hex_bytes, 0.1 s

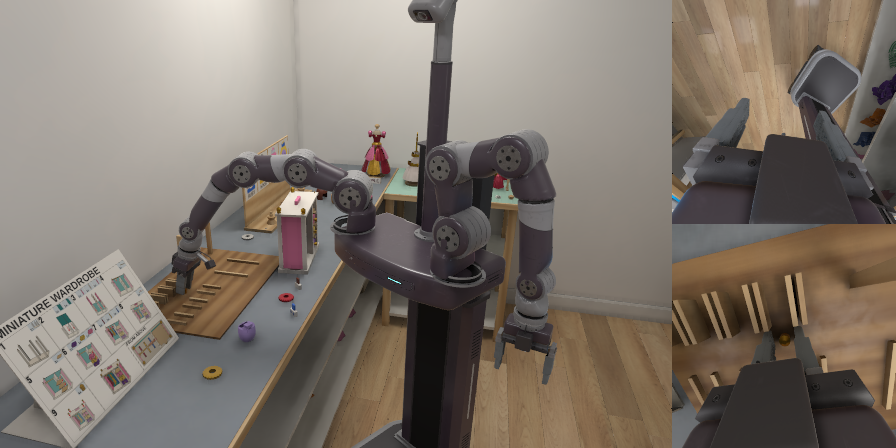R -502 840 1507, -25 97 7, 26 0 96, 30. L 416 760 979, 0 100 0, -86 0 51, 94. Base. Camera 867, 0 38 93, 100 1 0

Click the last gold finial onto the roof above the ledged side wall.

8018047FC800800800FFF800800800800800800000800800800
